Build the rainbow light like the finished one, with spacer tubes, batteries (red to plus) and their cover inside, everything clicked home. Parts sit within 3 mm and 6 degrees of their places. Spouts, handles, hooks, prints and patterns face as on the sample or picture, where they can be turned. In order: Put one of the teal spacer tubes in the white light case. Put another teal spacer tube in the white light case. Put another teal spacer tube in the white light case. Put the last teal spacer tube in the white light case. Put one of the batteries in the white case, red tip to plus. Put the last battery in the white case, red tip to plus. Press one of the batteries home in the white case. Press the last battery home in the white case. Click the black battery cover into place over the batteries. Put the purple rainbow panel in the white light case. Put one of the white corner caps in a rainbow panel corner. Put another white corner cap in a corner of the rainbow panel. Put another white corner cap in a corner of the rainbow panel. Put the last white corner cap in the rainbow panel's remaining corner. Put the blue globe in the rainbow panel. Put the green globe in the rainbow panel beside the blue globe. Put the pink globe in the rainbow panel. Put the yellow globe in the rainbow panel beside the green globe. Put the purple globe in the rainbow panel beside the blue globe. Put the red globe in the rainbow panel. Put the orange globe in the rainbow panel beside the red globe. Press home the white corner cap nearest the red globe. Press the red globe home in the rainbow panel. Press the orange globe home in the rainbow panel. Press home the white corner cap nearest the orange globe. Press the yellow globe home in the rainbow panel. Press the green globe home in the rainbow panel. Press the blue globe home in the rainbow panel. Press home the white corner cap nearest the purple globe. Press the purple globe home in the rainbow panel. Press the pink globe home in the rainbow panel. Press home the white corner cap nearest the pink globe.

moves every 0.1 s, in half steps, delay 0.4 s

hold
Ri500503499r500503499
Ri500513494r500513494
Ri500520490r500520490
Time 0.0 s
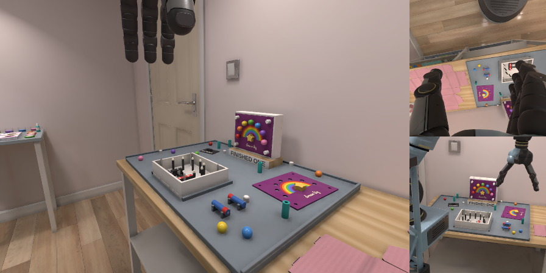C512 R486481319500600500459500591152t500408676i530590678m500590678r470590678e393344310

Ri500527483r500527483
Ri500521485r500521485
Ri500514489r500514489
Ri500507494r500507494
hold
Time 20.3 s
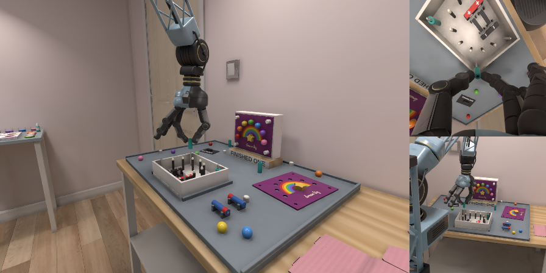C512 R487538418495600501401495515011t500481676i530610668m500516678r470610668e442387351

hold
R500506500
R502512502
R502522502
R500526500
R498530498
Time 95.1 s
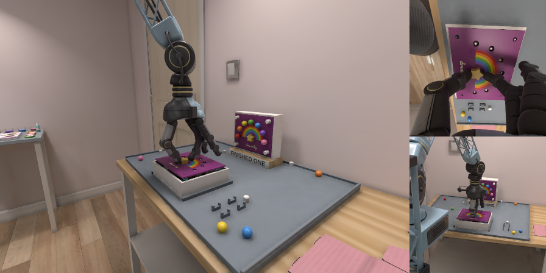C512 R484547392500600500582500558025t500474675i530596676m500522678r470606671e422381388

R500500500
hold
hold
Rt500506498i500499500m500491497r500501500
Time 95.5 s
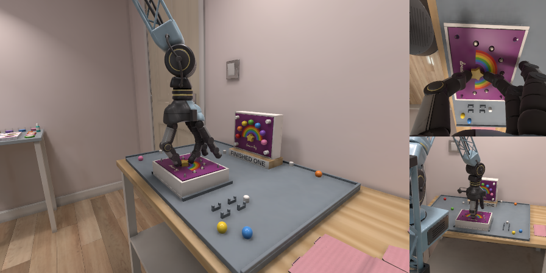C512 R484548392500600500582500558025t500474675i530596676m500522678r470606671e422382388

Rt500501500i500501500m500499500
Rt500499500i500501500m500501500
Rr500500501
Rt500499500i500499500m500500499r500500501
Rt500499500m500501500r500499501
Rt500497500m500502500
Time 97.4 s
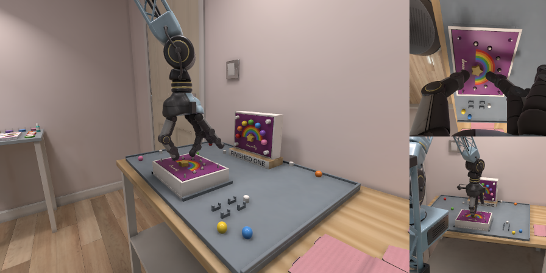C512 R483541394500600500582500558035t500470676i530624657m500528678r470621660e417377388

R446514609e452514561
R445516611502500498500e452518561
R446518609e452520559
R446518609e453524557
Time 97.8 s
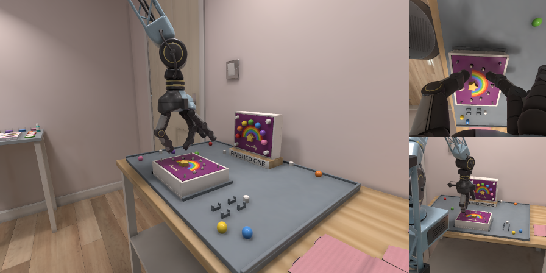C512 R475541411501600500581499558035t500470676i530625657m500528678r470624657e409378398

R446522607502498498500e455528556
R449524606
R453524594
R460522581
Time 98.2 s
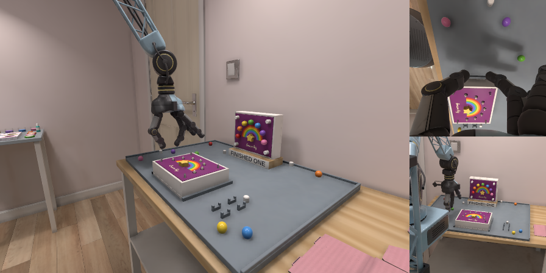C512 R465544430502600501581498558035t500470676i530625657m500528678r470625657e402381408

R468522563
R476520546
R485518530
R493514515
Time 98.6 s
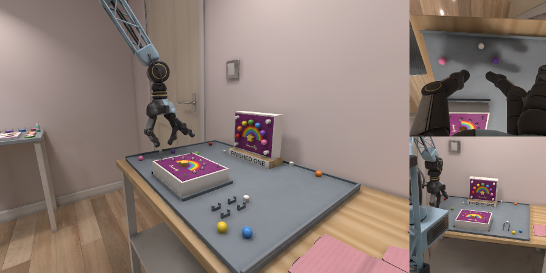C512 R454550454502600501581497559035t500470676i530625657m500528678r470625657e391389421

R497508505
hold
hold
hold
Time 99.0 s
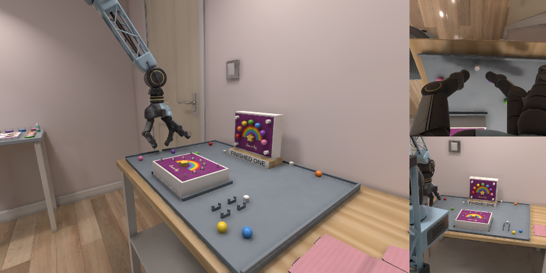C512 R449554462502600501581497559035t500470676i530625657m500528678r470625657e388393425

hold
hold
R500506498t500503500m500496500
R499514496t500505500m500495500
R499520496m500495500
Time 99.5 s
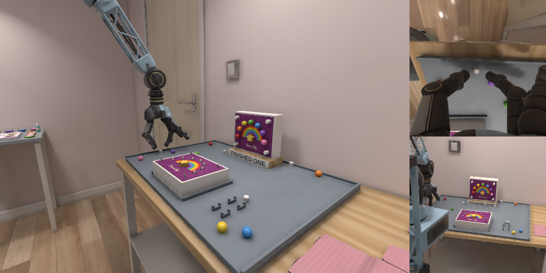C512 R449554463503600501581497559035t500470676i530625657m500528678r470625657e389393425

R498522498t500502500m500499500
R500518498t500503499i500498502m500494498r500498501
R500514498t500501500i500499500m500498500r500500499
R500508498t500502499m500497499r500501500
R500506500t500506498i500497502m500492497r500497503
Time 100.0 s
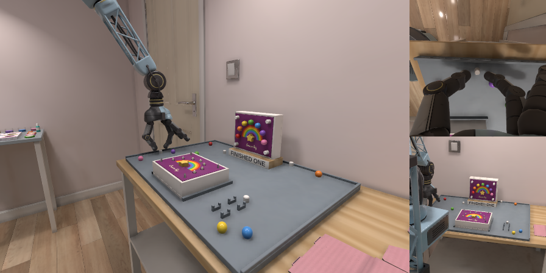C512 R449557462502600501581497559026t500474676i530625657m500523678r470625657e390395426

Rt500499500i500503497m500501500r500501500
Rt500502499i500504496m500496499r500499501
Rt500506499i500502499m500492498r500494505
Rt500509497i500497503m500486495r500493506
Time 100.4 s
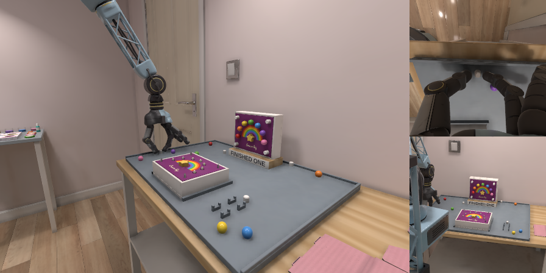C512 R449560462502600502581497559021t500475675i530620661m500520677r470624657e391397426

Rt500498502i500505496m500507503r500503497
Rt500496502i500506495m500510503
Rt500498501m500501501r500504497
Rt500500501i500501499m500496499r500496504
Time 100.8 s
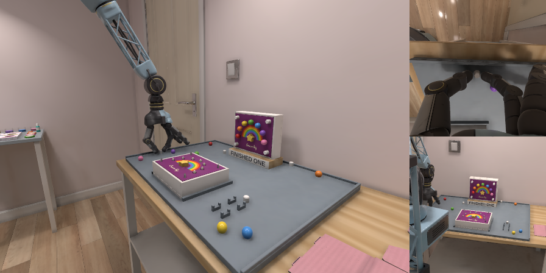C512 R449560462502600501581497559011t500479674i530619662m500514675r470620661e391397426

Rt500501500i500496503r500493506
Ri500495504m500497499r500495504
Ri500494504m500498500r500497502
Ri500494505m500498500r500496503
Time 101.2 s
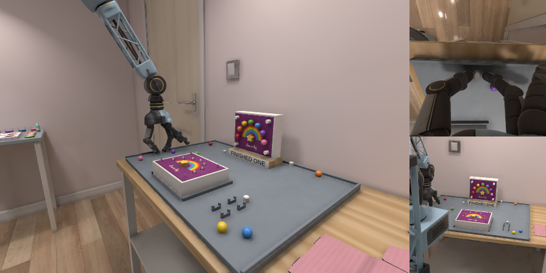C512 R449560462502600502581497559018t500478675i530623659m500520678r470624658e391397426

R500496500i500493505r500495504
R500490500t500501500m500498500r500495503
R503478495i500498501r500498502
R509464488i500499500r500498501e492474488
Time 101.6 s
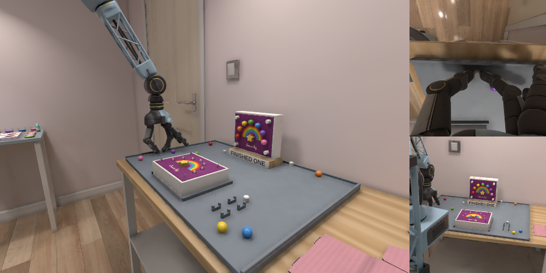C512 R449560462502600501581497559013t500479675i530616664m500515677r470617663e391397426

R524456474t500502500m500498499e500468480
R538456459r500503498e515466468
R554460438m500497499e531468460
R568462423e541468452
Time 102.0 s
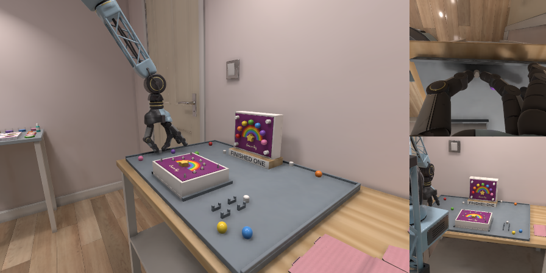C512 R449557461502600501581497559012t500479675i530611667m500515677r470613666e390394425

R574466414e548474449
R577470410t500502499e550478447
R577476408e550484449
R577480410e549488451
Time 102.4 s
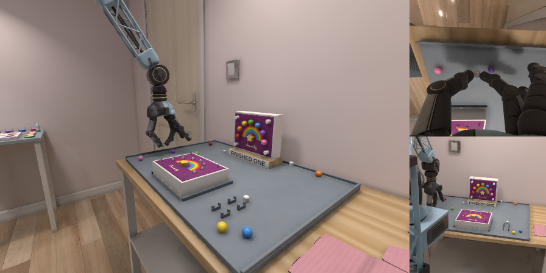C512 R456550454503600502581497559012t500479675i530610667m500514677r470612668e393388420

R571488419e547494455
R562492430e541500462
R547500445e533504470
R536504459e527506479
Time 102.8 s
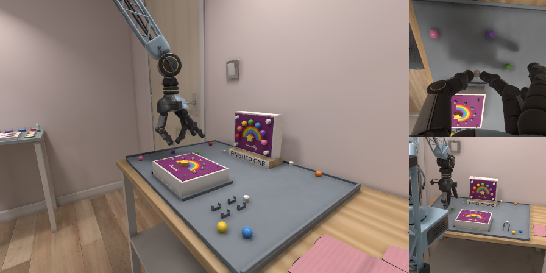C512 R473543434502600502581497559011t500480675i530610667m500514677r470615665e406383406

R522508472e519506488
R514508485e511506496
R505508495e504504499
R502504500500500498500e502502500
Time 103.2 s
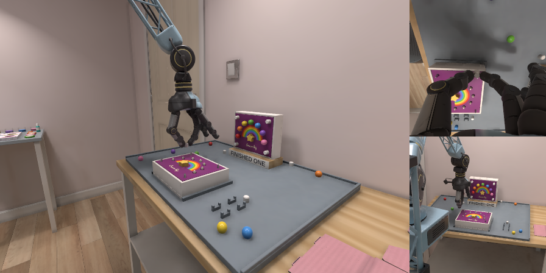C512 R485542421502600502581497559011t500480675i530610667m500514677r470615665e413384400

Re498500502
hold
hold
hold
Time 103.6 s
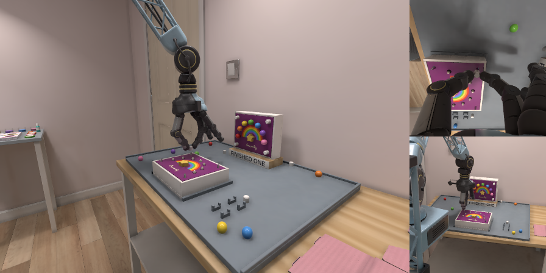C512 R487543418502600502581497559011t500480675i530610667m500514677r470615665e415385399

R500504500
R502510500
R502514500
R502516500
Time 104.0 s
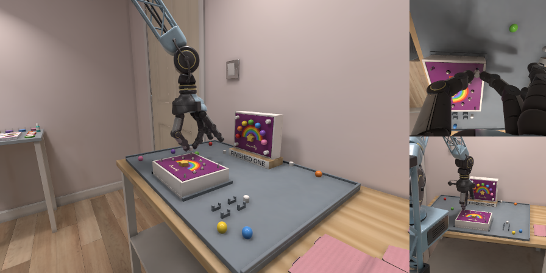C512 R487543418503600502581496559011t500480675i530610667m500514677r470615665e415385399

R500514500
R498512500
R500508500
hold
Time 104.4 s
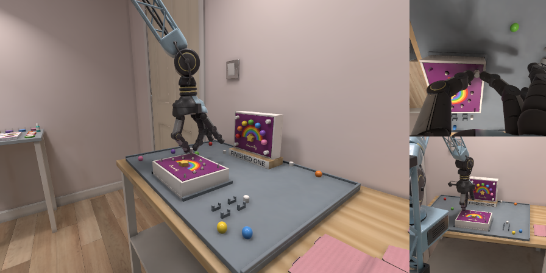C512 R488546418503600502581496559011t500480675i530610667m500514677r470615665e416386400

hold
hold
Rt500501500m500498500r500501499
Rt500500501m500499500r500501500
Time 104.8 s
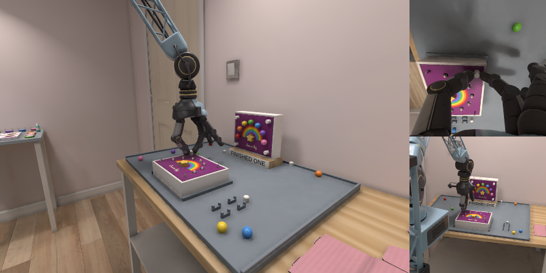C512 R488548418503600502581496559011t500480675i530610667m500514677r470615665e417388400

Rt500499500m500501500
Rr500501499
Rt500499500m500502500r500501500
Rt500498500
Rt500497500m500502500
Ri500502499m500503500r500501500
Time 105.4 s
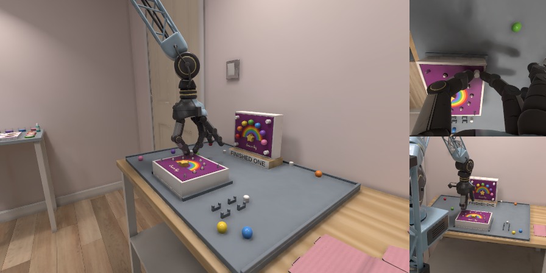C512 R488548418503600502581496559013t500479676i530610667m500515677r470615665e417388400

Rt500499500i500508495m500504500r500506495
Ri500510493r500507494
R500496500i500509493m500503500r500508494
R500488500i500506495r500505495
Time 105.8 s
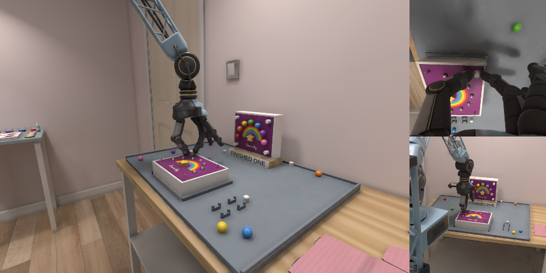C512 R488548418503600502581496559017t500477676i530610667m500517678r470614666e417388400

R500476498i500504496r500503497
R501464496500502500500i500503498r500502498
R509464486500510500500r500503497
R521474468500522500500i500501499
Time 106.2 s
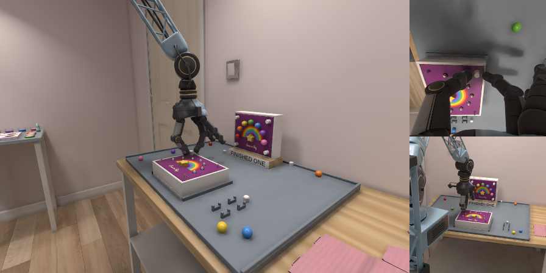C512 R488547418503600502581496559022t500476676i530622660m500521678r470623659e417387400

R534488448500536502500r500505496
R545494432500548502500r500503497
R551498423500554500500r500505496e522516493
R555502414500560498500r500505496e528522494
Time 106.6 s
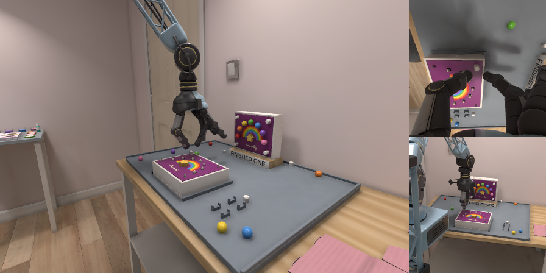C512 R490540415503600502585496553022t500476676i530624657m500522678r470620661e415383398

R558508410500562500500e533528491
R561510409500564500500r500502498e537532488
R561514409500564500500e539538488
R558516410500564498500
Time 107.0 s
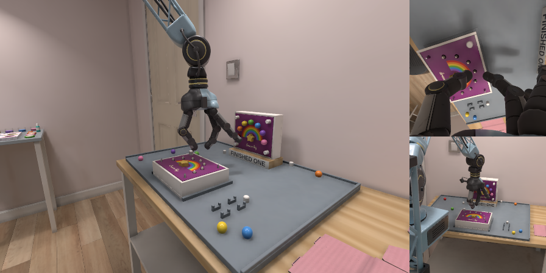C512 R500540400503600501598497518022t500476676i530624657m500522678r470622659e419386396

R558520412500562498500
R558524412500560500500
R552528419498556500500
R545532432498548498500
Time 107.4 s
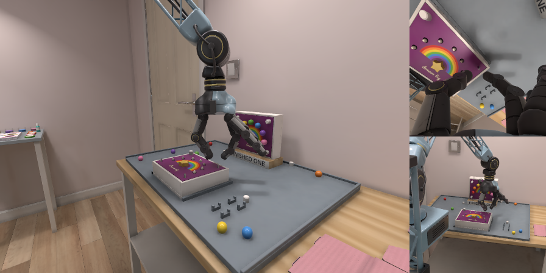C512 R512542382503600499596497473022t500476676i530624657m500522678r470625657e427394393

R534532448500538498500
R525532462500526498500e524540493
R515528477500514500500
R505520495500506500500
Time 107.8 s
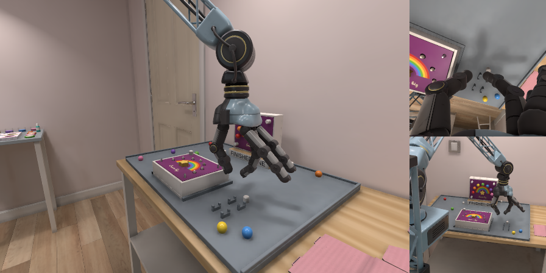C512 R523548366502600498578497438022t500476676i530624657m500522678r470625657e437404390

R500508498
hold
R500500500
hold
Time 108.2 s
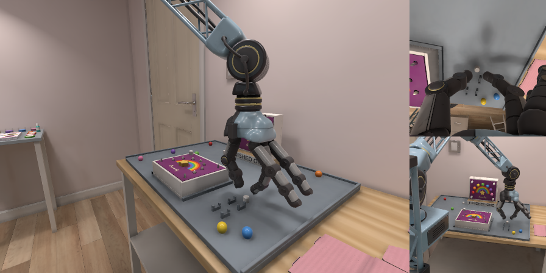C512 R526553360502600498569497428022t500476676i530624657m500522678r470625657e440410388

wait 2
R498506502
R498514502
R498522502
R500522500
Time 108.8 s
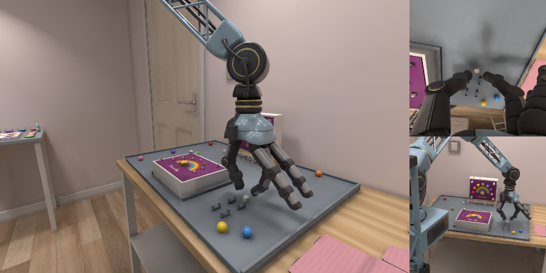C512 R526554360502600498569497428022t500476676i530624657m500522678r470625657e441411388

R500520498
R500516498
hold
R500504500
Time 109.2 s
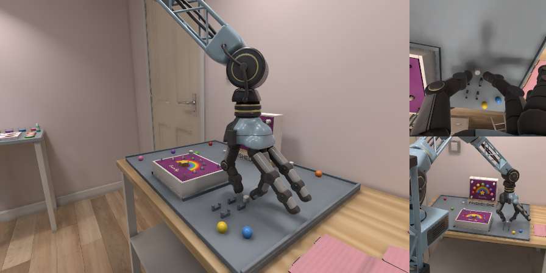C512 R526558361502600498569497428022t500476676i530624657m500522678r470625657e442413388

hold
hold
Rt500501500m500499500
Rt500504500m500496500
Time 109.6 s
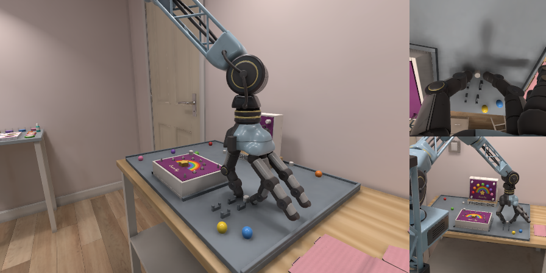C512 R526560360502600498569497428022t500476676i530624657m500522678r470625657e442414388

hold
Rt500504500m500496500
Rt500504500m500496500
Rt500504500m500496500
Rt500504500m500496500
Rt500501500i500499501m500497499r500499501
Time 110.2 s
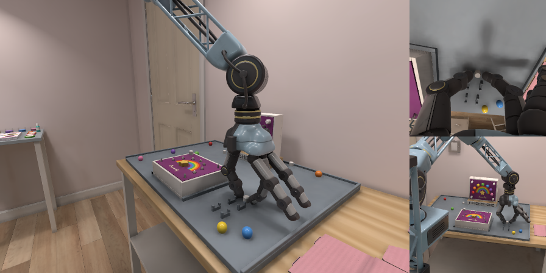C512 R526560360502600498569497428016t500479675i530624657m500518678r470625657e443414388

Rt500501499i500495504m500496498r500494505
R500496500t500503499i500494505m500495498r500493506
R498486500i500493505r500493506
R493470503498496500500i500494504r500494505
R485458503498492500500i500495504
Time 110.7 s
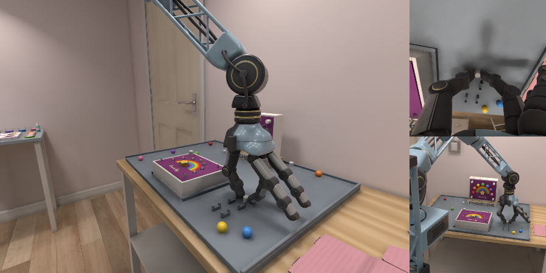C512 R526560360502600498569497428011t500481676i530623658m500516678r470623658e443414388

R463452508500480500500r500498501
R442450514500466500500
R418452521500452500500i500496503r500499500e451414500
R405458524500446500500r500497502e446412496
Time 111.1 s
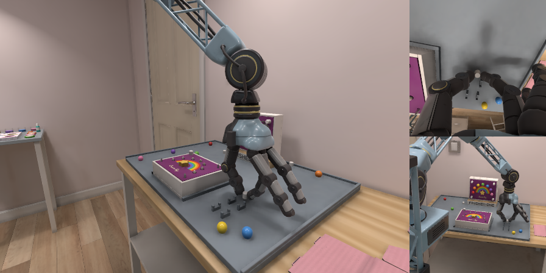C512 R524555361502600497571496430011t500481676i530615664m500516678r470615665e440410388

R401466524500444502500
R405474522500446502500
R418482519500452502500
R431492516500460502500
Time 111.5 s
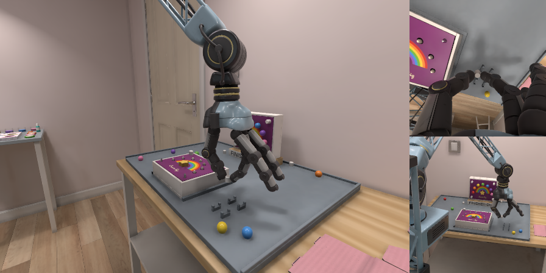C512 R510545364504600498589496454011t500481676i530612667m500516678r470613666e431393388

R448502511500470502500
R463508510500478502500
R478508506500488502500
R491508502
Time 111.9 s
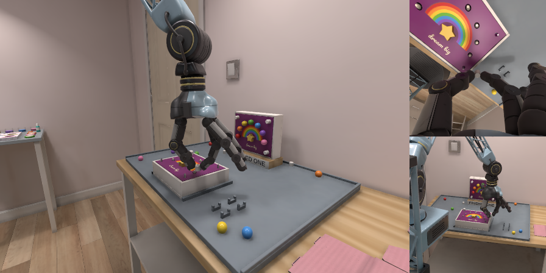C512 R492542368504600500599496487011t500481676i530611667m500516678r470611667e423380383

hold
R500502500
hold
hold
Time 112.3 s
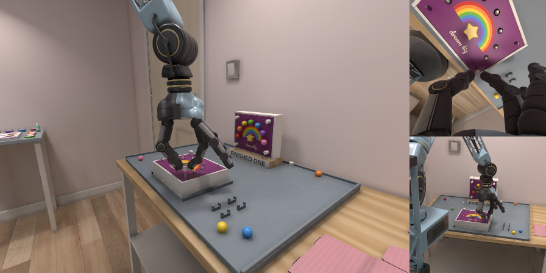C512 R487543370504600500600496497011t500481676i530611667m500516678r470611668e422378382

hold
R498506500
R498510500
R498514500
R500514500
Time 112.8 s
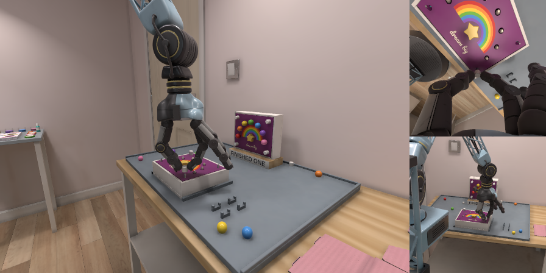C512 R487543370504600500600496497011t500481676i530611667m500516678r470611668e422378382

R500514500
R500512500
R500508500
hold
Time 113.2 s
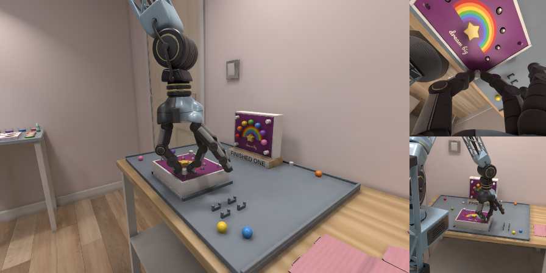C512 R487546370503600500600497497011t500481676i530611667m500516678r470611668e424380382

hold
Rm500497499
Rt500501500m500499500
R500500500500498500500t500499500m500501500
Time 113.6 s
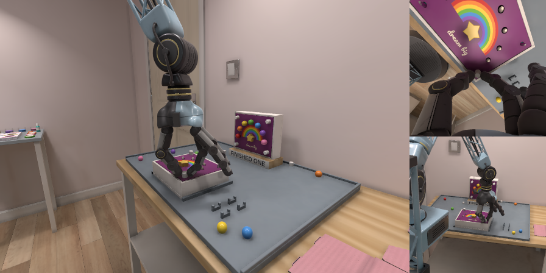C512 R487547370504600500600496497010t500482676i530611667m500515678r470611668e425381382

hold
Rt500499500m500501500
Rt500498500
Rt500496500m500503500
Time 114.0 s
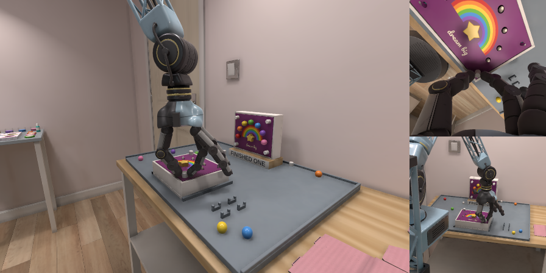C512 R487547370504600500600496497012t500481676i530611667m500516678r470611668e425381382

Rt500496500m500503500
Ri500503498m500503500r500503498
Ri500508494m500502500r500508494
Ri500510492r500510492
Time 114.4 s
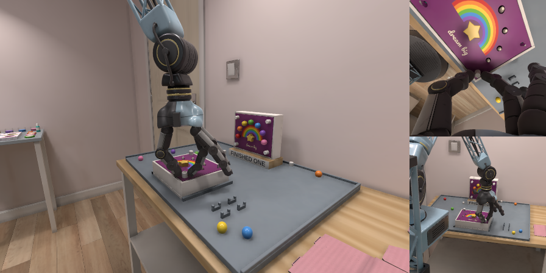C512 R487547370504600500600496498015t500479676i530611667m500518678r470611668e425381382

R500492500i500509493m500501500r500509493
R500484500i500506495r500506495
R502478509498492500500i500504497r500504497
R508478520496480501500
R514484538492466500500r500501499
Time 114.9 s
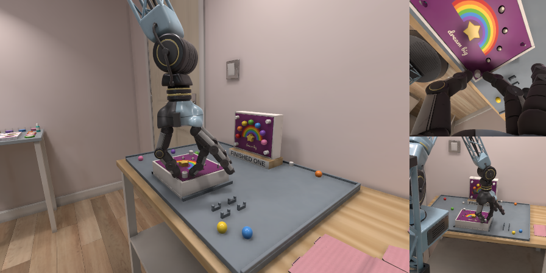C512 R487547370504600500600496498021t500477676i530619661m500521678r470619661e424380382

R518492551490456498500
R521496562488446497500e479516549
R524498569487440495500r500503497
R527502575487436493500
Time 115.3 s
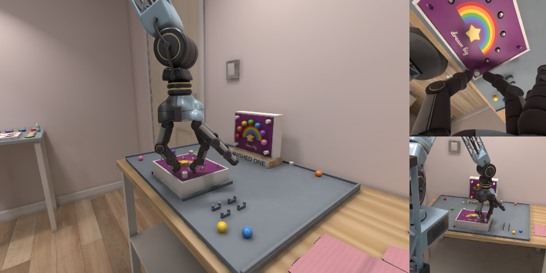C512 R488543372503600498600497507021t500476676i530624657m500521678r470625657e421379385

R526502579488434491500
R529502582488434491500
R528506586490434490500
R532508591490436488500
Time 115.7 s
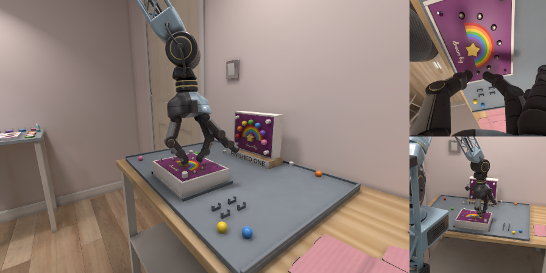C512 R492542383507600493592497539021t500476676i530624657m500521678r470622660e418381392

R535508594493436486500
R537510604495436487500
R540512609497438485500
R542514616499446487500
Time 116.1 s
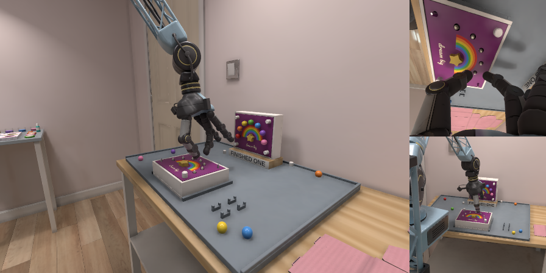C512 R498543402518598490559497581021t500476676i530624657m500521678r470622659e415386400

R542516618500456490500
R544518618502472492500e508556537
R543518612e504566546
R538518600500496498500
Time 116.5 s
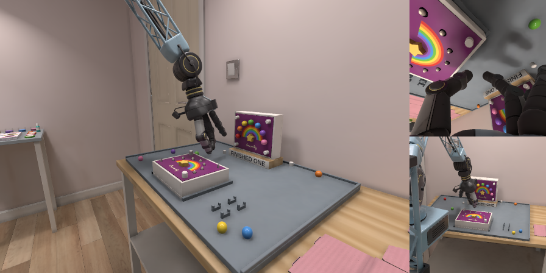C512 R507545423530595497518497598021t500476676i530624657m500521678r470622659e416392404

R533520585
R525520565
R518516547
R511512527
